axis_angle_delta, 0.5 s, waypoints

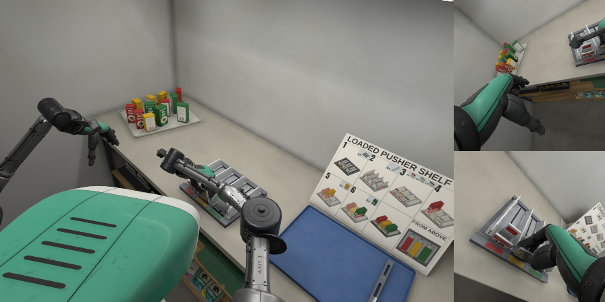R 586 70 71, -1 -13 -99, 89 -45 5, 0, tips 14 38 124, 24 53 125, 6 53 125, -10 42 56, -22 42 51. L 481 377 228, 0 0 -100, -100 0 0, 96, tips 15 12 123, 21 -106 124, 4 -106 125, -13 -107 122, -28 -104 102. Base. Camera -56 -194 772, 77 22 -60, 32 -95 6

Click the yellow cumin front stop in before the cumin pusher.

right position: 0.0 -0.1 -0.6; rotation: 0.63 0.76 0.13 0.2; gripper: 0.0; thumb: 0.0 1.1 -0.4; index: -0.1 -0.6 -0.3; middle: 0.0 -0.5 -0.2; ring: 0.0 -0.1 0.0; little: 0.1 -0.1 0.1
left position: 0.0 0.0 0.0
base: 0.0 0.0 0.0
